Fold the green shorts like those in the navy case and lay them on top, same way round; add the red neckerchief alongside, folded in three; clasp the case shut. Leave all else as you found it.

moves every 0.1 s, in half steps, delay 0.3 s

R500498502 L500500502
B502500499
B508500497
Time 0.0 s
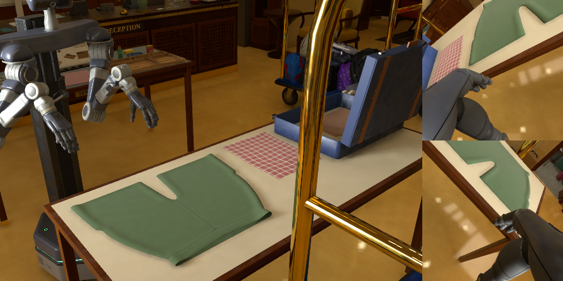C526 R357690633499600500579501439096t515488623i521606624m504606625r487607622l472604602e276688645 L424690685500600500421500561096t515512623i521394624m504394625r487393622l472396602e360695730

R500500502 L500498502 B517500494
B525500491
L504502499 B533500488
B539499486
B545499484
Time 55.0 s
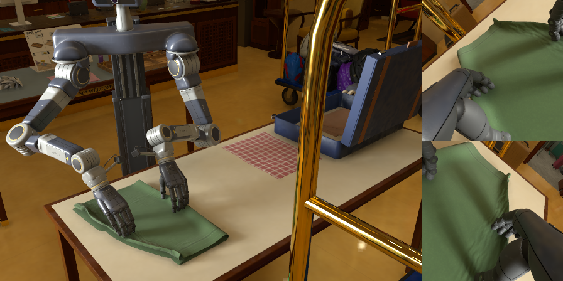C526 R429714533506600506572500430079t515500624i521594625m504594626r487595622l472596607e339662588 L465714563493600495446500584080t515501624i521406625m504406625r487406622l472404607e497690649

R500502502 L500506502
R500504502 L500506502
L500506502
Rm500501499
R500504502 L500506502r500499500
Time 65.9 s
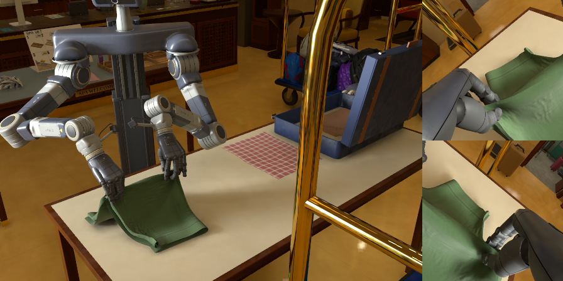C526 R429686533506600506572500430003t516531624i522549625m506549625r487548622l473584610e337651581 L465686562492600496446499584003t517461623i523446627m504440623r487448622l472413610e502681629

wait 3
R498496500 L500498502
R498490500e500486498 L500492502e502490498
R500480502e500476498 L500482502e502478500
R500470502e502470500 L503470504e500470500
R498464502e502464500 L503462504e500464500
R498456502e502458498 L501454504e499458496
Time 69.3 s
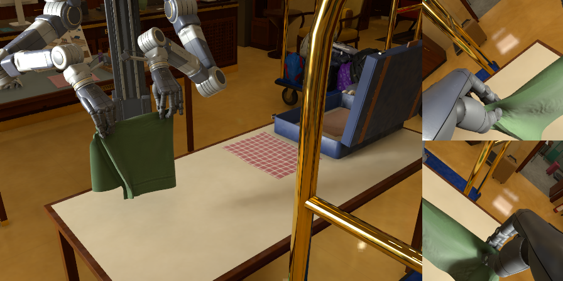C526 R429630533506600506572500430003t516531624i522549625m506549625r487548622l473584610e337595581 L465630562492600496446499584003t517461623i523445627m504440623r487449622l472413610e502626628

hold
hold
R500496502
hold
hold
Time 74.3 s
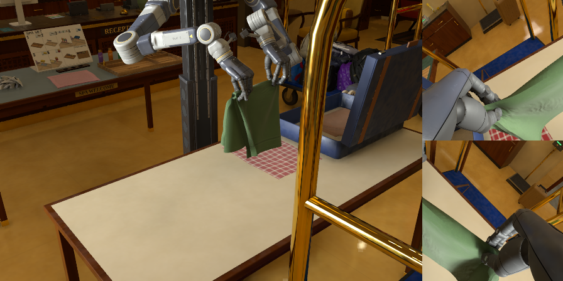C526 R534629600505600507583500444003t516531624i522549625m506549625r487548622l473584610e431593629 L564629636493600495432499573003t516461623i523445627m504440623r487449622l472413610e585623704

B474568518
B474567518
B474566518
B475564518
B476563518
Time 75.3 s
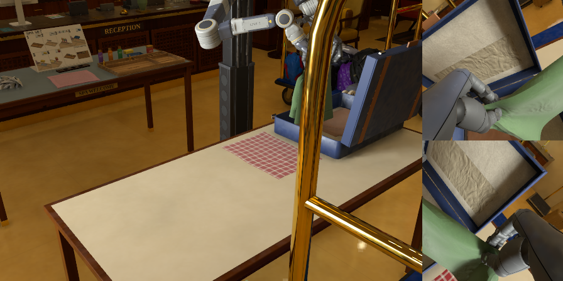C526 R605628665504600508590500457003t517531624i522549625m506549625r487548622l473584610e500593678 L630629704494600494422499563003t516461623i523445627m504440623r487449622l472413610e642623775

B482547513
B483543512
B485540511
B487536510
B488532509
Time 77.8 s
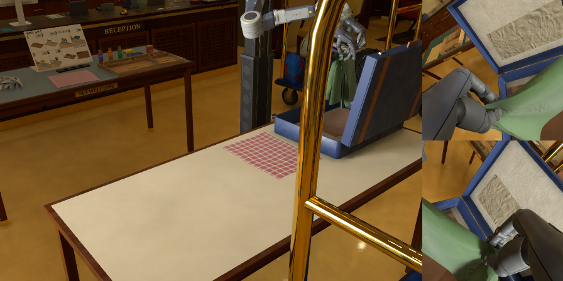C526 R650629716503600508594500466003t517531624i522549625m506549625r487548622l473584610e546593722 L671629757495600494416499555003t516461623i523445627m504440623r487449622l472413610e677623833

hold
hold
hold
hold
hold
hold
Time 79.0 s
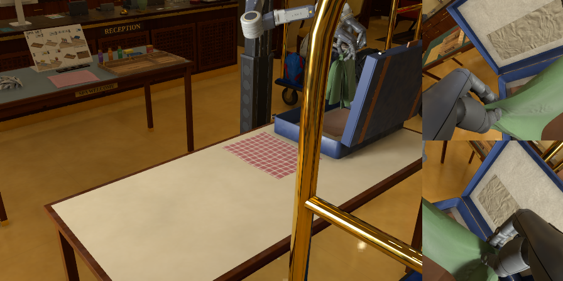C526 R650629716503600508594500465003t517531624i522549625m506549625r487548622l473584610e547593722 L672628757495600494417499556003t516461623i523445627m504440623r487449622l472413610e678623833

R516502489500512498500 L536500475500512498500
R516502489500512498500 L534502476500510498500
R514504487502512500500 L533502478500510498500
R516504487502512500500 L533504478500512498500
R516506487500512500500 L533506478502514498500e520484498
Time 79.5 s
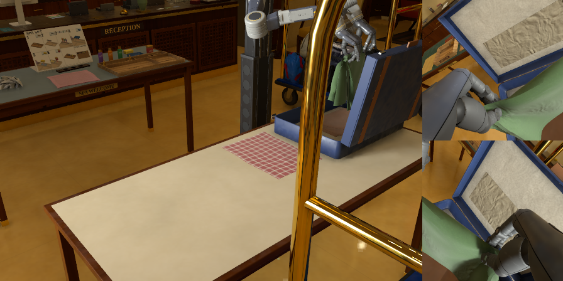C526 R655629712505600509590500456003t517531624i522549625m506549625r487548622l473584610e551593721 L681629750496600495423499564003t516461623i523445627m504440623r487449622l472413610e681621833

R516508487500512500500 L535506478502512498500
R516508485500514498500 L535508478500512498500
R516510485502514498500 L533510478500512498500
R516510485502512500500e522496500 L533512478502512498500
R514514485500510500500e520496500 L531514478502510498500
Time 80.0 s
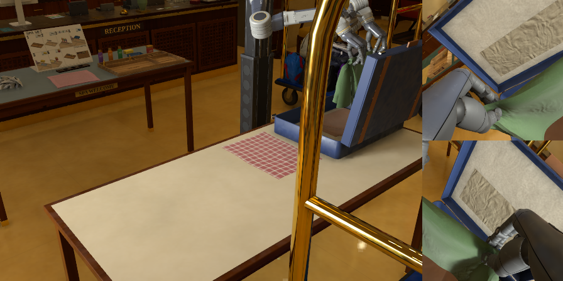C526 R660632707506599510584500445003t516531624i522549625m506549625r487548622l473584610e556593721 L690631742497600497431500572003t516461623i523445627m504440623r487449622l472413610e685617832

R514518485500508500500e519502503 L529518479500508498500
R512524486500508500500e517506503 L527524479500508498500
R511526484500506498500e517508505 L525528481502508498500
R509530484500506498500e518510507 L521530482502508498500
R508532486500506500500e518508507 L520532484502508498500
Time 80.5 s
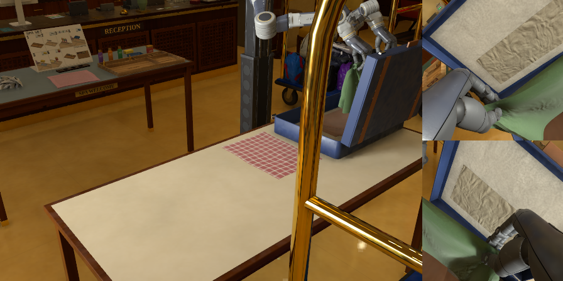C526 R665636703508599510578500437003t516531624i522550625m506549625r487548622l473584610e561594722 L699636735498600498438500579003t516461623i523445627m504440623r487449622l472413610e687614831

R506534487500506500500e518508507 L518534485500506498500
R506532487500506500500 L516534485499506496500
R504526489500506500500 L512528490502506498500
R501518494 L509520494
R497510496 L506508499
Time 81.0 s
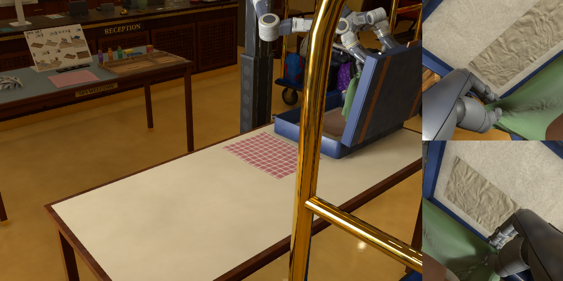C526 R668645699509599510574500433003t516531624i522550625m506549625r487548622l473584610e565596724 L704645729499600499444500583003t517461623i523445627m504440623r487449622l472413610e688613829

L501502504500500498500
hold
R496496501
hold
hold
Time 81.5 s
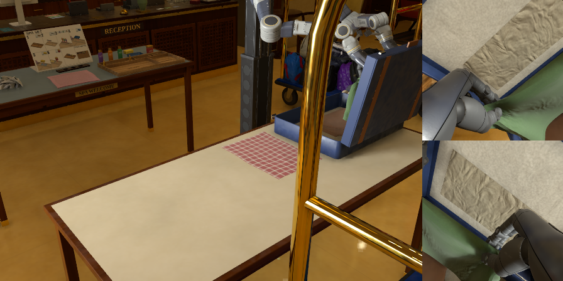C526 R670649698510599510573500431003t516531624i522550625m506549625r487548622l473584610e567598725 L706649727499600500446500584003t517461623i523445627m504440623r487449622l472413610e687613827

L501498504
hold
hold
hold
hold
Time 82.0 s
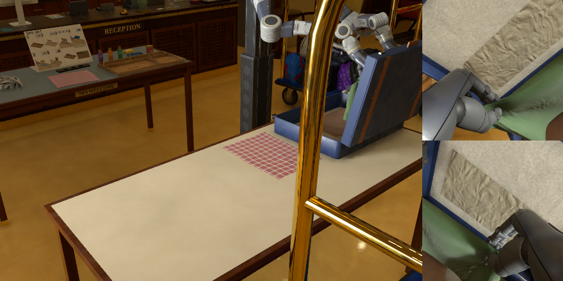C526 R670649698510599510573500431003t516531624i522550625m506549625r487548622l473584610e567598725 L706649727500600500446500584003t517461623i523445627m504440623r487449622l472413610e687613827

hold
hold
hold
hold
hold
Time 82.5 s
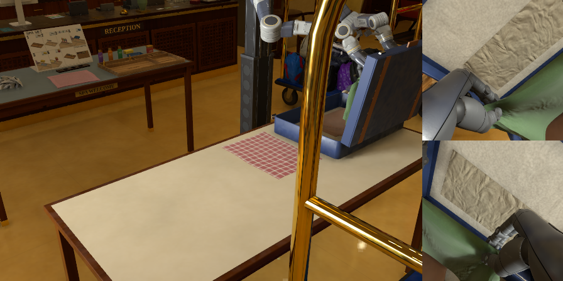C526 R670649698510599510573500431003t516531624i522550625m506549625r487548622l473584610e567598725 L706649727500600500446500584003t517461623i523445627m504440623r487449622l472413610e687613827

hold
hold
hold
hold
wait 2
R497498492 L502500498
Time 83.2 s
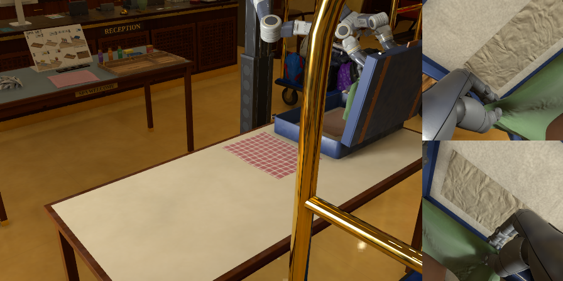C526 R670649698510599510573500431003t516531624i522550625m506549625r487548622l473584610e567598725 L706649727500600500446500584003t517461623i523445627m504440623r487449622l472413610e687613827

R499500484 L504504489
R504504475 L507506481
R505510473498502500500 L508510476502500498500
R502516479 L505520483
R496522489498500498500 L499526494500500498500
R490528502 L493530507498500498500
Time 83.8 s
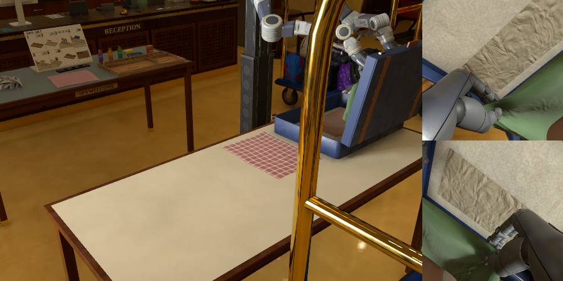C526 R671650695509599510573500431003t516531624i522550625m506549625r487548622l473584610e569597725 L707650724500600500446500584003t517461623i523445627m504440623r487449622l472413610e687611825

R486528511498500498500 L489532516497500496500
R484528515e489512504 L487530519
R482528515498500498500 L487530521
R482528515 L487530521498500498500e495514517
R483528517498500498500 L487530521
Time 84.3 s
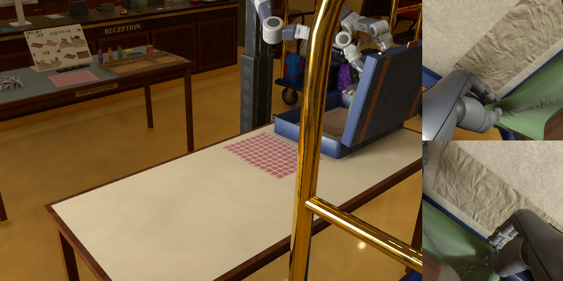C526 R670657693510599509572499431003t516531624i522550625m506549625r487548622l473584610e569600727 L707657722501600499447502584003t517461623i523445627m504440623r487449622l472413610e685613824

R483526517 L488530523
R481526520498500498500 L486530523500500498500
R481526520 L486528523497500496500
R481526520498500498500 L484526525
R482526522497500496500 L485526527498498498500
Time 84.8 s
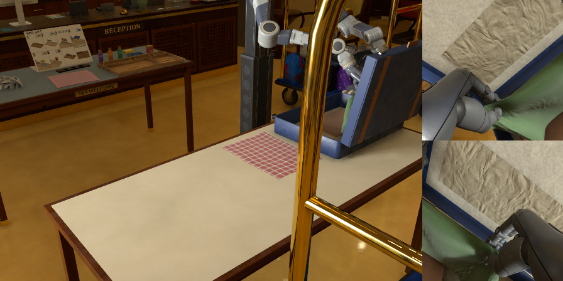C526 R667666697512599507572496431003t516531624i522550626m506549625r487548622l473584610e565605729 L703666726502600497447503585003t517461623i523445627m504440623r487449622l472413610e683618830

R482526522 L487526527
R483524521498500498500 L486526525500500498500
R484522523498500498500 L487526527500500498500
R482524524 L485526527498500498500
R482524524498500498500e484516515 L485524527497500496500
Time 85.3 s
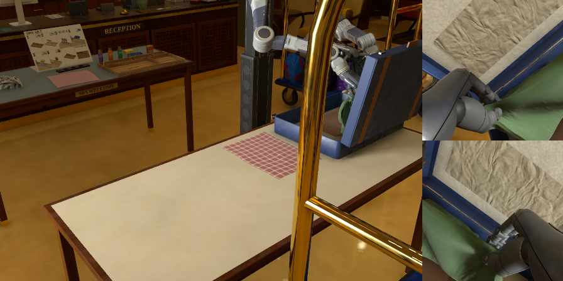C526 R663673703514599505572493431003t516531624i522550626m506549625r487548622l473584610e560612734 L700673732503600495446506584003t517461623i523445627m504440623r487449622l472413610e678624836

R482522526497500496500 L485524529
R482520524 L485522529498500498500
R482522524498500498500 L485524527498500498500
R482522524 L485522527
R480522524498500498500 L485522527498500498500
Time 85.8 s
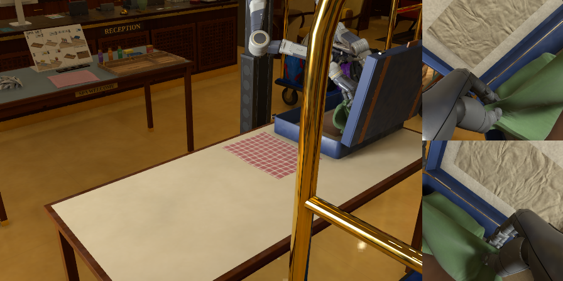C526 R660680709516599503572490431003t516531624i522550626m506549625r487548622l473584610e556617739 L696680738505600493447509584003t517461623i523445627m504440623r487449622l472413610e671629843

R480520524497500496500 L485522527
R480522524 L483524529497500496500e472510523
R482522524498500498500 L483522527e469510522
R480522524498500498500 L485522527498498498500e463512519
R480522524497500496500 L485524527498498498500e458510518
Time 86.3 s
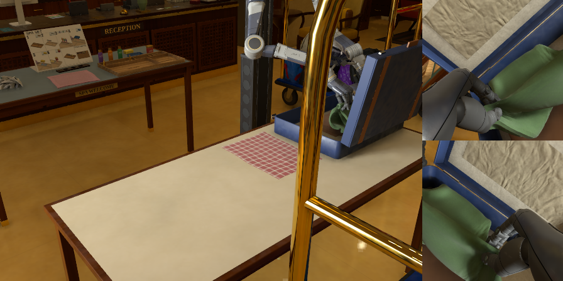C526 R656687715518598502572488431003t516532624i522550626m506549625r487548622l473584610e551624747 L692687745506599490447512584003t517461623i523445627m504440623r487449622l472413610e663633850

R480520524 L483522527497500496500e455508518
R480520522498500498500 L483520527
R480520522495500497500 L483520527498500498500
R478520524 L483522527497500496500
R480518524498500498500e486512533 L481520530
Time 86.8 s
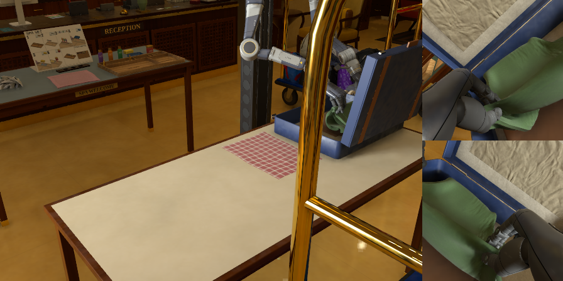C526 R651693722520598500571485431003t516532624i522550626m506549625r487548622l473584610e547629756 L688693751508599487447515583003t517461623i523445627m504440623r487449622l472413610e652636856

R480518524498500498500e486510533 L481518530498500498500
R478518524497500496500 L483518527498500498500
R478516524 L481518528497500496500
R478516524498500498500 L481516528
R478514524 L481514528
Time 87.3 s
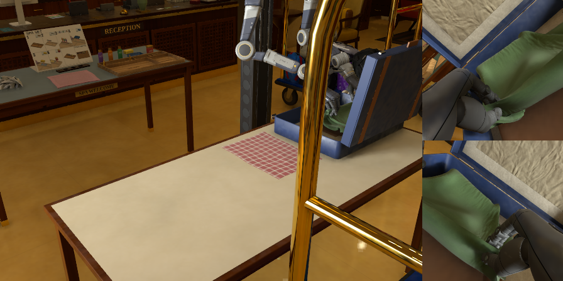C526 R646699728522597497571482432003t516532624i522550626m506549625r487548622l473584610e543633768 L683699758510598485448518583003t517461623i523445627m504440623r487449622l472413610e634637858

R481510520498500498500 L484512523
R486506515 L489510518500498498500
R491504508 L494504511
R496500503 L499500506500500500500
hold
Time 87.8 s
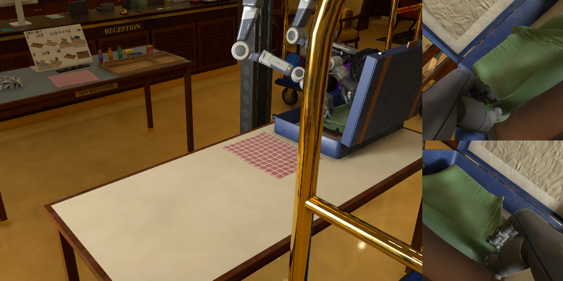C526 R641703734525597496570479432003t516532624i522550626m506549625r487548622l473584610e539634778 L678703764511598483448520583003t517461623i523445627m504440623r487449622l472413610e621635858

hold
hold
hold
hold
hold
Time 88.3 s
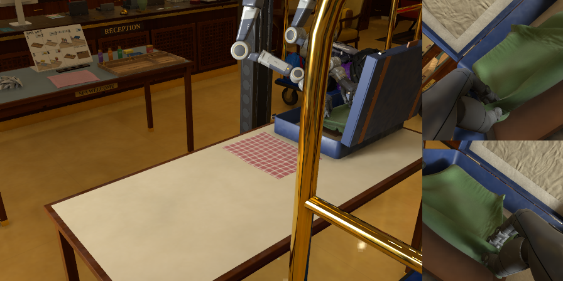C526 R641704735525597496571479432003t516532624i522550626m506549625r487548622l473584610e539634778 L677704765512598483448521583003t517461623i523445627m504440623r487449622l472413610e620635859

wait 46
R496500501500500502500t504539481i496476488l500499500 L499500504t504467482i495529486r500501500
R494500503t502527489i498488495m499498497r499506500l500497500 L497500507502500502500t502479490i497518492m500500499r500495500l500502500
R494500503501500504500t500506497i499507499m498512500r499516500l500493500 L495502507t500501499i498497499m500493501r499488500l500508501
R495500505503500504500t499492500i499518501m498519500r500522499l499494500 L495502507503500504500t499516502i498491498m500489502r500485500l502515500
R495502507503500504500t499487501i499519499m499517500r500513500 L494502509505500503500t498519502i498483499m500491502r499485500l501508498
R496502509503500504500t499486501i500516498m500512500r501505499l500497500 L493500507505500503500t498518501i498484498r500491500
R496500509503500504500t500495500i500506499m500505500r501504500l501497499 L493502505503500504500t499506500i499493499r501495499
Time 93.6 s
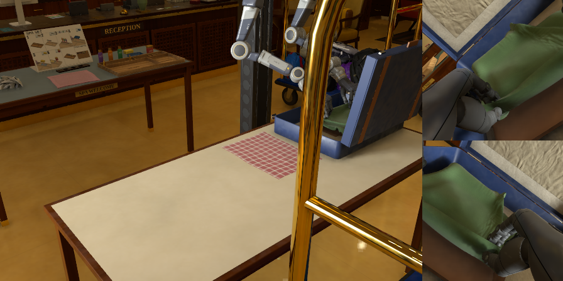C526 R640705736523597496571481432007t516534623i521556626m505557625r486559622l472579610e539634778 L677705766511598484448519583008t517462622i523441627m504435624r487441622l472421612e619635859

R496500509503500504500i500501500m500501500 L495502505503500504500l499499500
R496502509503500504500t500501500i500498501 L495502507505500503500t500498500i500502500
R496502509503498504500t500505500i500501500r500497500l500496500 L495502507
R495502507503498504500t500509499i500499500m500498500 L493502507502500502500
R495502507503500504500t501510498i500497499m500497499 L493502507505500503500t500499500
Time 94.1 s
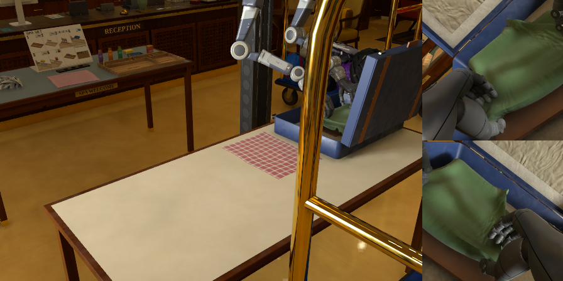C526 R639705738519598499571485432036t515521624i521572625m504572625r488571622l472574609e538634776 L675706767508599488447514584036t515479624i521428625m504428626r488428621l472426609e619634859

R495502507t500506499r500498500l500498500
R497500505500500502500t500501500i500499500m500499500r500498500l500498500 L499500504502500502500
R498500502500500502500t500498501l500498500
Rr500498500l500498500 L498500502
Rt500498501 Lm500501499
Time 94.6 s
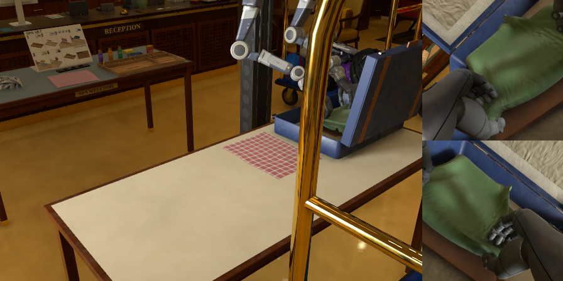C526 R637706739516599501572489432023t515531623i521569625m504569624r488567622l472570609e538634774 L674706769506599491447511584034t515478624i521428625m504428626r488428621l472426610e619634859

Rm500499500
R499498504t500499500l500499500 L498498502t500504500i500496500m500497499r500496500l500496500
R499492504500500502500t500497500i500502500m500501500r500502500l500502500 L498494502m500496500
R497488505502500502500t500493500i500504500m500505500r500507500l500507500 L497488505502500502500
R497482507505500503500t500491500i500505500m500507500r500510500l500510500 L497482505505500503500
R495476507505500505500 L497476505505500503500
R497472505503500506500 L496474503505500503500
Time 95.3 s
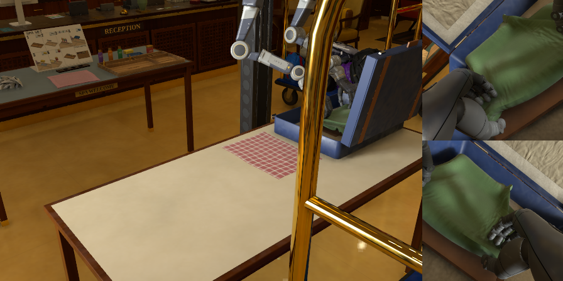C526 R637706740515599502572490432027t515528624i521571625m504569625r488566622l472568609e538633774 L674706769505599491447510584039t515480624i521425625m504426625r488425621l472423610e619634859

R497474505503500506500 L496474503505500503500
R499474504503500504500 L498472502505498503500
R498474502502500502500 L500472502
R500472500500500502500 L502474500502500502500
R502472500500500502500 L500474498
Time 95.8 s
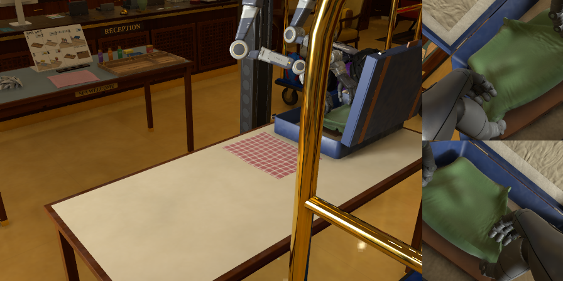C526 R637700741511599506572496431041t515519624i521575625m504575625r488576622l472577609e536632770 L673700770502600496446505584041t515481624i521424625m504425625r488424621l472422610e618634859

R502474498500500502500 L502474498
R501474496500500502500 L504474497502500502500
R502474498500500502500 L506474497
R503476495500500502500 L506476497
R503480495500500502500 L503480495
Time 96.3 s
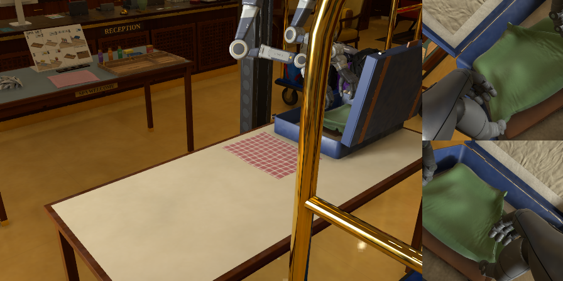C526 R637692740509599507572498431042t515519624i521575625m504575625r488576622l472577609e536631768 L673693769501600498446502584041t515481624i521424625m504425625r488424621l472422610e619634859

R503486495500500502500 L502484498
R500492500 L500492500502500502500
hold
L500500502500500500500
hold
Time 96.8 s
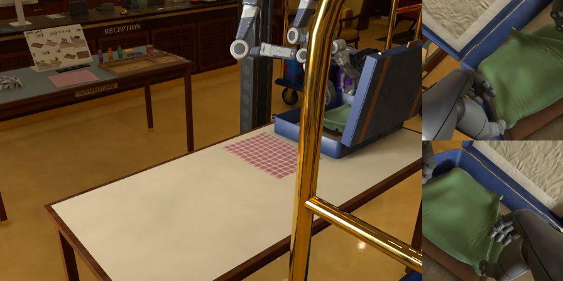C526 R638687739507599507572500431042t515519624i521575625m504575625r488576622l472577609e537631766 L674687768500600499446501584041t515481624i521424625m504425625r488424621l472422610e623635859

R498498502t500504500i500497500m500496500r500496500l500496500 L499496504t500495500i500503500m500504500r500504500l500503500
R494486503i500496500r500495500 L495484505i500504500l500504500
R489470504i500496500m500496500 L491470508m500504500r500504500l500504500e481496497
R481454509t500503500i500499500m499500500 L484456513500502498500t500499500i500499500m500499500
R474444515t501511498i500495499m500498499 L475444519502502498500t501494499i500501500m500501500
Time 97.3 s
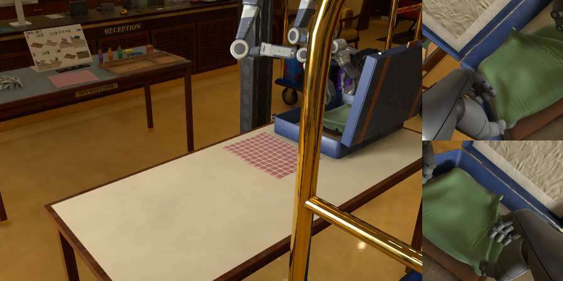C526 R638686739507599507572500431040t515520624i521575625m504575625r488575622l472576609e537631766 L674687768500600500446500584040t515480624i521425625m504426625r488425621l472423610e624636859

R467442520t500501500i500499500m500499500 L470442524502500498500t501500500
R463446523t500507499i500495500m500497500 L466446526502500498500t500497499
R458452526t499495501i500501501m500500501 L463452529t500491498i500505499m500503499
R455458530 L459458532t500500501i500499500m500499500
R453462533 L456464536t500505502i500500501m500499501
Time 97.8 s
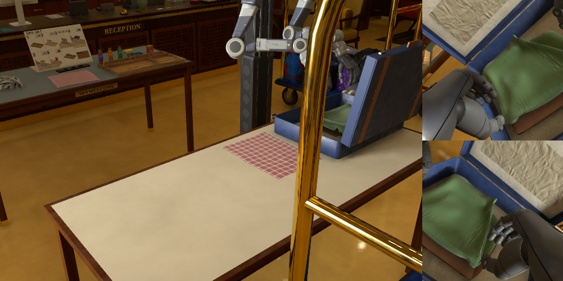C526 R632674742507599507572500431026t516529623i521569625m504570624r488571622l472574609e531628764 L670674772501600500446501584030t515474624i521428625m504429625r488429621l472427610e615633860

R451468535i500501500 L454468537502500498500t500507501m500499501e464476539
R448474538e449462489 L452472537e485480553
R450478539e452450472 L454478537e483476552
R459484534e465450462 L463486531
R470492524e478460465 L474492523
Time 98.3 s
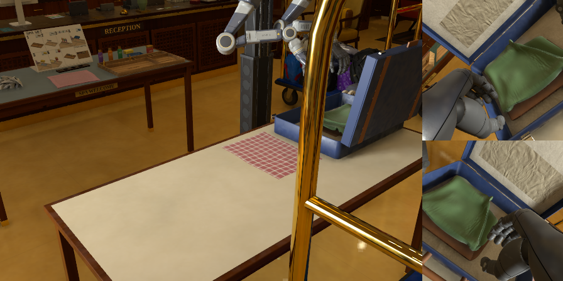C526 R620663750507599507572500431031t515524624i521570626m504570625r488571622l472573609e518621762 L658663780503600501447501585031t515475625i521429625m504429625r488429621l472427610e602627867

R486496513e489478482 L486496513
R497498505e497492494
R502500502500500500500e500498498
Re500500498
L500500502500502500500
